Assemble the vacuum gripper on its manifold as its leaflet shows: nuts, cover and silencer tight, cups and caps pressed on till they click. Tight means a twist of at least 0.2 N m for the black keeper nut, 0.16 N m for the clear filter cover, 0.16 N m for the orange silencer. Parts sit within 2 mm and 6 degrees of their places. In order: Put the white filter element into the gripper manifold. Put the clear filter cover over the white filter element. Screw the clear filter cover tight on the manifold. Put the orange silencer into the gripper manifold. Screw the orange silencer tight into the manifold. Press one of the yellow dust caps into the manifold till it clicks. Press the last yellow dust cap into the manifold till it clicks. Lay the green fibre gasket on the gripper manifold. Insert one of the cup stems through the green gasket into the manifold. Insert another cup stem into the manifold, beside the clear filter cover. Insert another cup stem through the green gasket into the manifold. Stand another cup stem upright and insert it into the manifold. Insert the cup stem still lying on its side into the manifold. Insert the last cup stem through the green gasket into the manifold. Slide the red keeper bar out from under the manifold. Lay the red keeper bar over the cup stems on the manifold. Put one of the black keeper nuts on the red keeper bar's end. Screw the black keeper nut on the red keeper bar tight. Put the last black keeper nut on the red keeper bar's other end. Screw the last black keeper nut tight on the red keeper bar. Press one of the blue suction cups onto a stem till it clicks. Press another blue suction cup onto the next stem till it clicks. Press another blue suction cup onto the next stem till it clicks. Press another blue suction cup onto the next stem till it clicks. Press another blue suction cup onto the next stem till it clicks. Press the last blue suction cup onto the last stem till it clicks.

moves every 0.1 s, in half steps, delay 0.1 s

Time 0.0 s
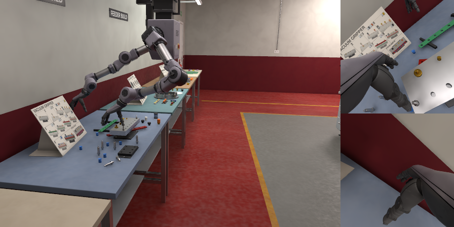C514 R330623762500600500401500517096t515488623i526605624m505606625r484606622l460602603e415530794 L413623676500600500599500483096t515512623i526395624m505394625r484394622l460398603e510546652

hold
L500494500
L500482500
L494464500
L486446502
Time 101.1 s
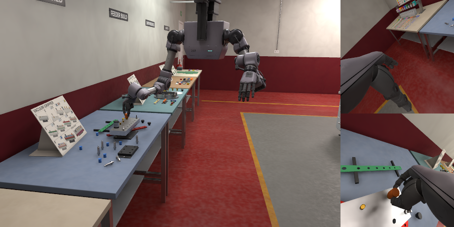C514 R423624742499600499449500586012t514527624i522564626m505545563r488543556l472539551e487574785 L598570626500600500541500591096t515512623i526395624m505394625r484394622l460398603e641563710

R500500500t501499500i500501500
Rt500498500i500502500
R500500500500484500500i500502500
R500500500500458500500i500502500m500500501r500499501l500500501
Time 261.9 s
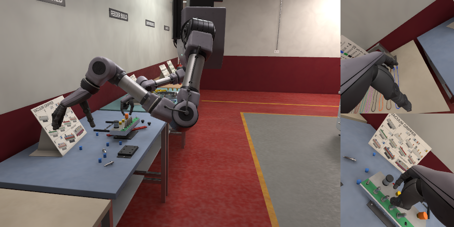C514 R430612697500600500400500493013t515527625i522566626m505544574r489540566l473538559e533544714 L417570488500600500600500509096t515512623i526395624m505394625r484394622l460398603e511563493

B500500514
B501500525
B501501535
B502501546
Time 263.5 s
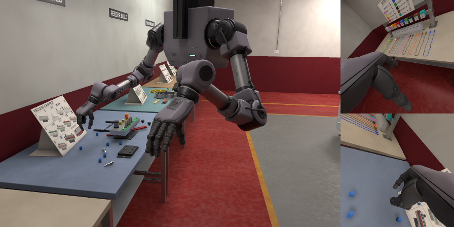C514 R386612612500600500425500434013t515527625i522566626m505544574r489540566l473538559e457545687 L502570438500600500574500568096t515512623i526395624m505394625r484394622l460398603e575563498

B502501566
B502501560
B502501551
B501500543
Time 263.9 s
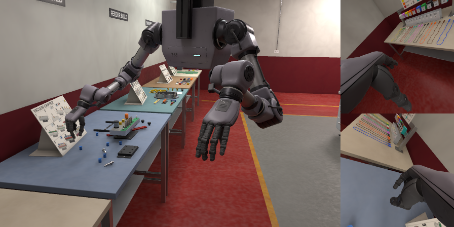C514 R385612583500600500439500421013t515527625i522566626m505544574r489540566l473538559e440545671 L532570434500600500559500581096t515512623i526395624m505394625r484394622l460398603e592563508

B501500533
B500500522
B500500512
hold
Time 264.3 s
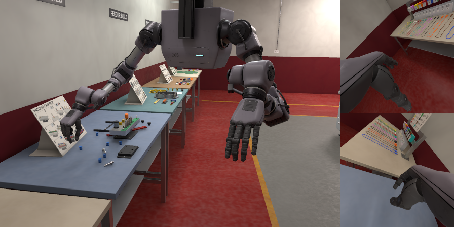C514 R386612568500600500447500415013t515527625i522566626m505544574r489540566l473538559e432544661 L548570435500600500550500586096t515512623i526395624m505394625r484394622l460398603e599563514

hold
hold
hold
R506506503499494496500
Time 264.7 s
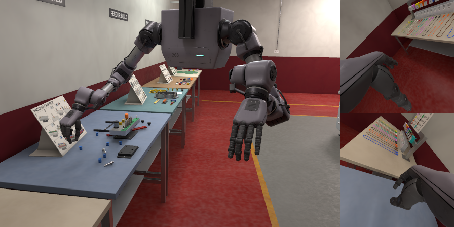C514 R386612567500600500448500415013t515527625i522566626m505544574r489540566l473538559e432544660 L549570435500600500550500587096t515512623i526395624m505394625r484394622l460398603e600563515

R511512506497486491500
R522524515498470483500
R532536522496456473500
R533536521498454472500
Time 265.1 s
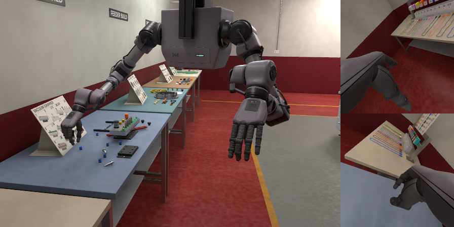C514 R389614568507600499458502409013t515527625i522566626m505544574r489540566l473538559e429541661 L549570435500600500550500587096t515512623i526395624m505394625r484394622l460398603e600563515

R532532516498456474500
R532532514501460475500
R532534516504458472500
R543546519509446466500
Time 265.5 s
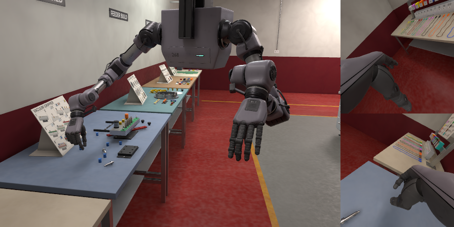C514 R396622572524597503488506401013t515527625i522566626m505544574r489540566l473538559e424539658 L549570435500600500550500587096t515512623i526395624m505394625r484394622l460398603e600563515

R556558521514434459500
R569566520519428457500
R567562519522432462500
R555556517520446472500
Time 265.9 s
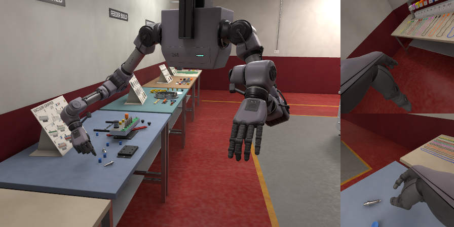C514 R408633578543587526532512406013t515527625i522566626m505544574r489540566l473538559e429557639 L549570435500600500550500587096t515512623i526395624m505394625r484394622l460398603e600564515

R541548514519462482500
R525534512513478490500
R514522506
R504510504
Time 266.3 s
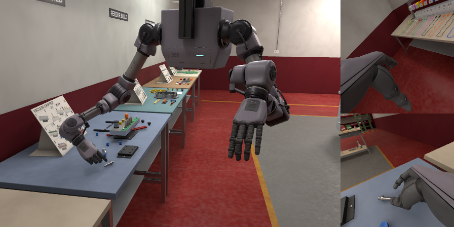C514 R417642581545576547559515421013t515527625i522566626m505544574r489540566l473538559e435566619 L549570435500600500550500587096t515512623i526395624m505394625r484394622l460398603e600564515

hold
hold
hold
R501504504
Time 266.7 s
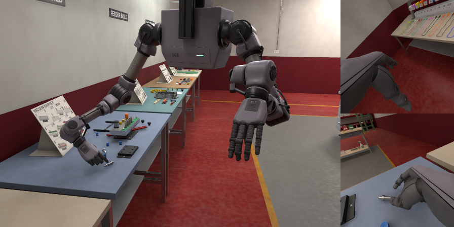C514 R417644582544576548560516421013t515527625i522566626m505544574r489540566l473538559e435566618 L549570435500600500550500587096t515512623i526395624m505394625r484394622l460398603e600563515

R504510510
R508518514
R511524517
R512526519500498500500
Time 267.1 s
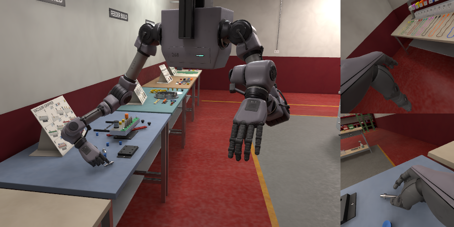C514 R418646584544576549560516421013t515527625i522566626m505544574r489540566l473538559e436567619 L549570435500600500550500587096t515512623i526395624m505394625r484394622l460398603e600563515

R514524517
R512518513
R508512509
hold
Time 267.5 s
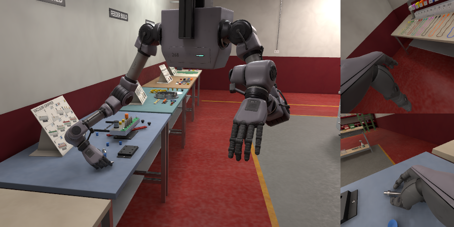C514 R421651587544575549560516422013t515527625i522566626m505544574r489540566l473538559e438568619 L549570435500600500550500587096t515512623i526395624m505394625r484394622l460398603e600563515

hold
Rt500504500i500497500
Rt500507500i499494500
hold
R500504503t500506499i499493499
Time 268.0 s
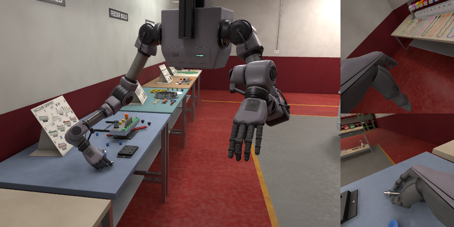C514 R421651587544575549560515422007t515532625i522563626m505544574r489540566l473538559e438568619 L549570435500600500550500587096t515512623i526395624m505394625r484394622l460398603e600563515

Rt500506499i499493499
Ri500494500
Rt500502499i500498499
Rt500507498i500495498m500500499r500500499l500500499
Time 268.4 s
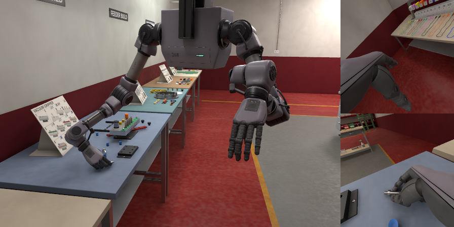C514 R421651588544575549560516422001t515534625i521557626m505544574r489540566l473538559e438568619 L549570435500600500550500587096t515512623i526395624m505394625r484394622l460398603e600563515

Rt500510496i499493496m500500497r500500497l500500497
Rt500509497
Rt500509497i499492497m500500497r500500497
Rm500500497r500500497l500500498
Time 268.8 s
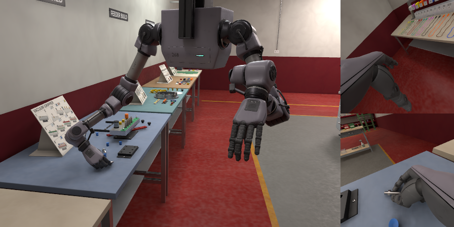C514 R421651588544575549560516422000t515535624i521556625m505544571r489540563l473538556e438568619 L549570435500600500550500587096t515512623i526395624m505394625r484394622l460398603e600563515

Ri499493498m500500497l500500498
R501498499m500500497r500500497l500500498
R501486499m500500497r500501497l500501498
R500470500t501508498i500494498m500500497l500501498
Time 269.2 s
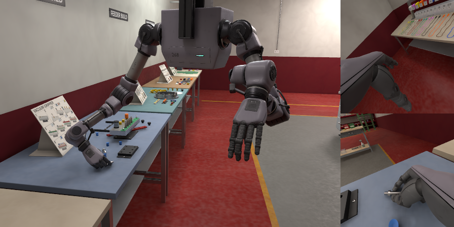C514 R421651588544576549560516422000t514535624i521557625m505544568r489540560l473538554e438568619 L549570435500600500550500587096t515512623i526395624m505394625r484394622l460398603e600563515

R499448501t502505499i500496499m500500497
R500434500m500500499r500501500l500501500
R500424500m500500501r500501501
R500422500t502506499i499494498l500500501
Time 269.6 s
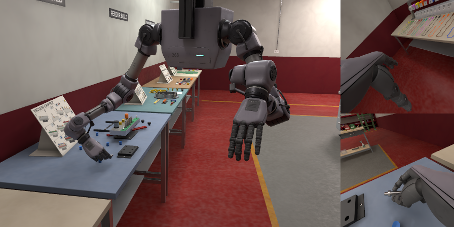C514 R421639588543576549561516422000t514536624i521557626m505544565r488541558l473539553e437566628 L549570435500600500550500587096t515512623i526395624m505394625r484394622l460398603e600563515

R499428501t502507498i499493497
R500438500503502500500t502508498i499492497m500500499r500500499l500500499
R499460499511502506500i499491497m500501498
R499478496521500513500i499492497r500501498l500501498
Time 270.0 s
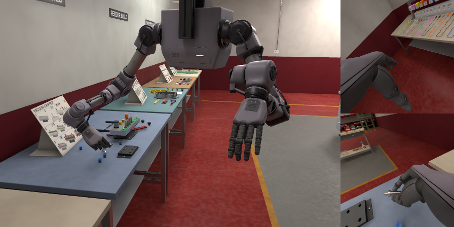C514 R421626588542576550560518422000t514536624i521557625m505544566r488542558l473539553e433559639 L549570435500600500550500587096t515512623i526395624m505394625r484394622l460398603e600563515

R496484496530502526500m500501498r500501498
R492480497537508539500t503509497
R484478507540518550500
R483476517535524557500
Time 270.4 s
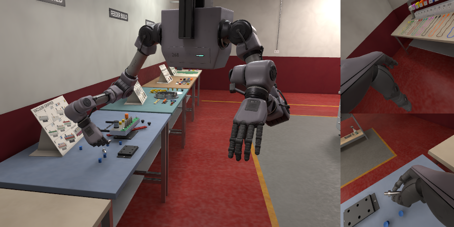C514 R419621588529570565550547427000t515536624i521557625m505545563r488543556l472540551e435561638 L549570435500600500550500587096t515512623i526395624m505394625r484394622l460398603e600563515

R479478531527530563500
R479478539520534567500
R478478549511536570500
R478476552501536571500
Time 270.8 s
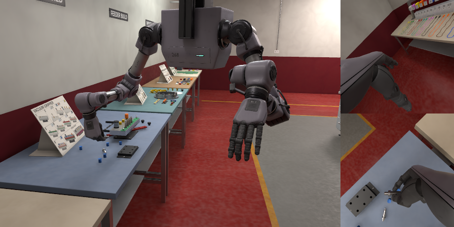C514 R414617594514567573506573432000t515536624i521557625m505545563r488543556l472540551e442562645 L549570435500600500550500587096t515512623i526395624m505394625r484394622l460398603e600563515

R476474553494532569500
R476472550487528565500
R476474545484526559500
R475478546482524556500
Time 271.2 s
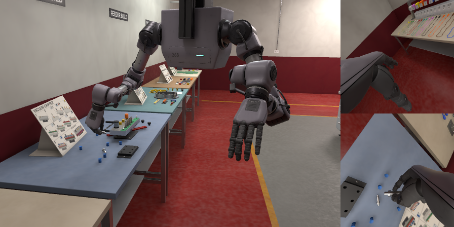C514 R409611604497574567457560432000t515536624i521557625m505545563r488543556l472540551e447553662 L549570435500600500550500587096t515512623i526395624m505394625r484394622l460398603e600563515

R472486549483524555500
R470494553485522551500
R467504561489524549500
R464512570492524549500
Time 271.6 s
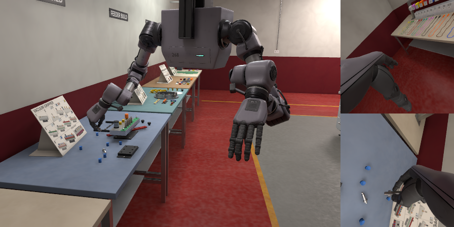C514 R402609614479577560428530437000t515536624i521557625m505545563r488543556l472540551e452542674 L549570435500600500550500587096t515512623i526395624m505394625r484394622l460398603e600563515

R470522578496522548500
R474530588499522548500
R482540597502522548500
R493544595505518545500
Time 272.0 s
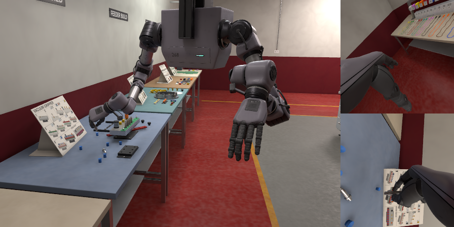C514 R395613631464570562413501450000t515536624i521557625m505545563r488543556l472540551e460539679 L549570435500600500550500587096t515512623i526395624m505394625r484394622l460398603e600563515

R505540581505512537500
R510536562505506528500t502505499i499494498
R506534536504502516500i499495498m500499502r500499501l500500501
R503538511t502504499m500499503r500499503l500499502
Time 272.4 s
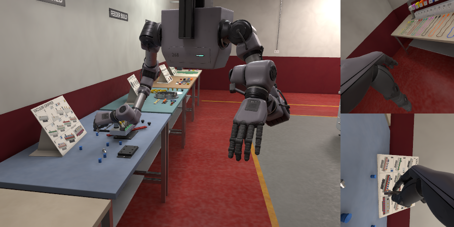C514 R396621646454558568412481456001t515535624i521557625m505545563r488543556l472540551e470543678 L549570435500600500550500587096t515512623i526395624m505394625r484394622l460398603e600563515

R500554500i499496499m500499503
R500572500m500499502r500499503l500499502
R501578499
R500574500
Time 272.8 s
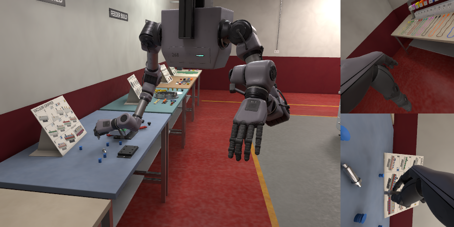C514 R396633647454557568412480456000t516535624i521557626m505544567r488541559l473539554e474550672 L549570435500600500550500587096t515512623i526395624m505394625r484394622l460398603e600563515

R500556500t501506498i499493497
R500538500t501507498m500501499r500501499l500500499
R500518500t501508498i499492497r500501498
Rt502506499i500496499
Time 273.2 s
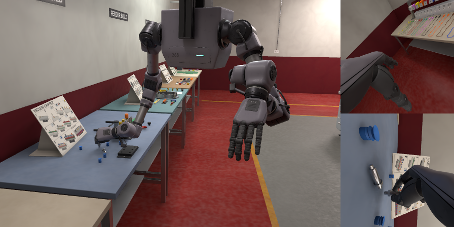C514 R396643646454557568412481456000t515535624i521557625m505544566r488542560l473539554e475558664 L549570435500600500550500587096t515512623i526395624m505394625r484394622l460398603e600563515

Rt502505499r500499500
Rm500500501l500500501
Rr500500502
Rm500499502r500500501
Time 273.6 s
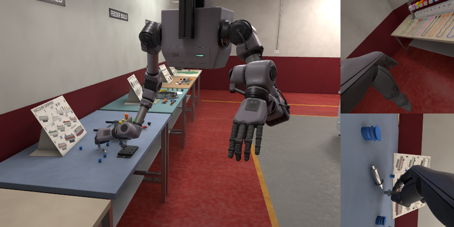C514 R396643646454557568412481456001t516535625i521557626m505544567r488541559l473539554e474558664 L549570435500600500550500587096t515512623i526395624m505394625r484394622l460398603e600563515

hold
R497498500
hold
hold
hold
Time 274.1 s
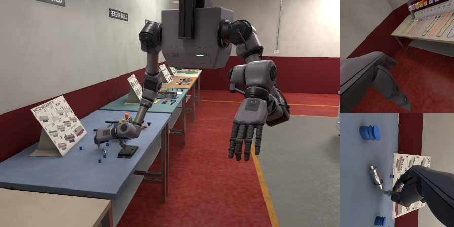C514 R396643646454557568412481456000t516535625i521557626m505543568r488541560l473539554e474558664 L549570435500600500550500587096t515512623i526395624m505394625r484394622l460398603e600563515

hold
R500502500499500501500
R500506500
R500506500
R500506500t500504498r500500501l500500501
R501504501
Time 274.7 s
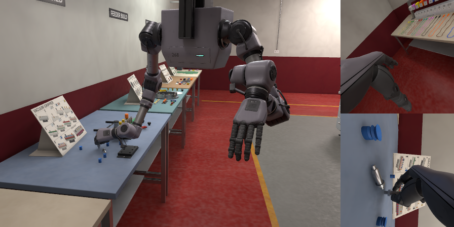C514 R396644646453557568412480456000t516535625i521557626m505543568r488541560l473539554e474558663 L549570435500600500550500587096t515512623i526395624m505394625r484394622l460398603e600563515

R501504501
R500504500
R500504500
R500504500
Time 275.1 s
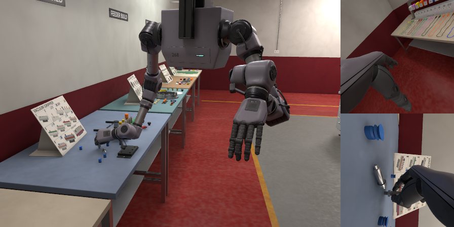C514 R396645647453557567412480456000t515535624i521557626m505543568r488541561l473539555e474559663 L549570435500600500550500587096t515512623i526395624m505394625r484394622l460398603e600563515

hold
R500500500
hold
hold
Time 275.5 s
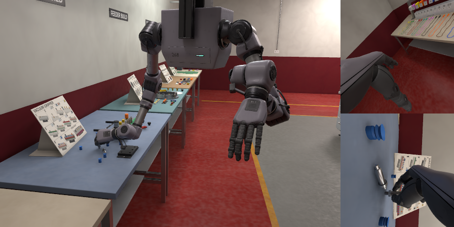C514 R396645647453557567412480456000t515535624i521557626m505543568r488541561l473539555e474559662 L549570435500600500550500587096t515512623i526395624m505394625r484394622l460398603e600563515

hold
hold
hold
Rt502503500i500497499
Rt501501500i500499500
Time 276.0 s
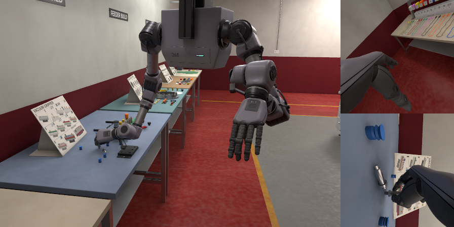C514 R396645647453557567412480456000t515535624i521557626m505543568r488541561l473539555e474559663 L549570435500600500550500587096t515512623i526395624m505394625r484394622l460398603e600563515

Rt500499500i500501500
hold
Ri500501500
Rt500499500i500501500
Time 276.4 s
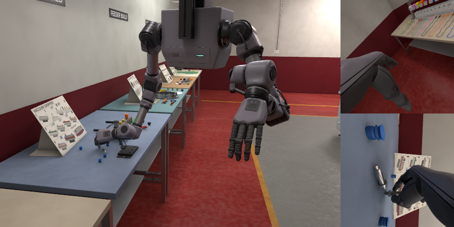C514 R396645647453557567412480456002t515534624i521558626m505543568r488541561l473539555e474559663 L549570435500600500550500587096t515512623i526395624m505394625r484394622l460398603e600563515

Rt500497500i500503500
Rt500493500i501508500m500500502r500500502l500500501
Rt500493500m500500504r500499503l500499503
Rm500500505r500499504l500499503
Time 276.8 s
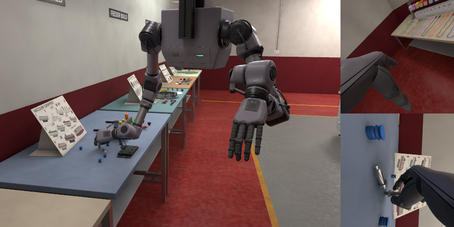C514 R396645647453557567412480456009t515529624i522563626m505543569r489541562l473539556e474559663 L549570435500600500550500587096t515512623i526395624m505394625r484394622l460398603e600563515

Rm500500504l500499503
Rr500500502
hold
Rm500500501r500500501
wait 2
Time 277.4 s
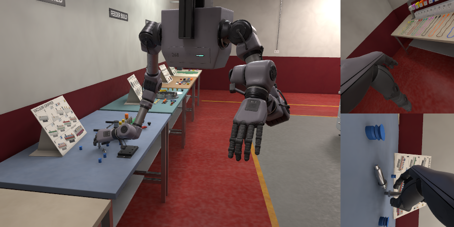C514 R396645647453557567412480456014t515526624i522567626m505543574r489540566l473538559e474559663 L549570435500600500550500587096t515512623i526395624m505394625r484394622l460398603e600563515

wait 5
R503496497
R506492492
R510488485
R515484478499502501500t500501501i500499500
R522486468500506500500t501503500i500496499m500500499
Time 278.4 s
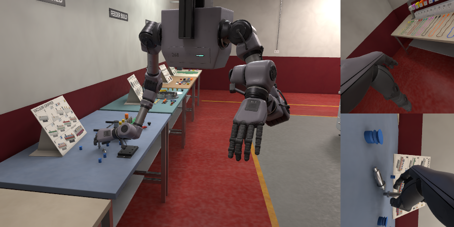C514 R397644645453557567412480456014t515526624i522567626m505543574r489540566l473538559e475559663 L549570435500600500550500587096t515512623i526395624m505394625r484394622l460398603e600563515

R528492457500508500500t501507499i499491498m500500497r500500497l500500498
R531502446500510500500t500501500i500500499m500501500r500500501l500500501
R533508441500514500500i500503500m500500501r500500501l500500501
R533510441500514500500
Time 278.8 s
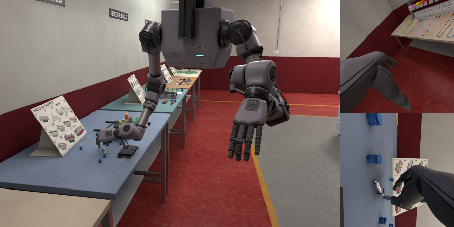C514 R402642637457557570410480461007t515530624i522561624m505543572r489540564l473538558e480562659 L549570435500600500550500587096t515512623i526395624m505394625r484394622l460398603e600563515

R531510446500514500500i500502501
R525508460501510499500t500499500
R515506475501506499500
R507502490500504500500
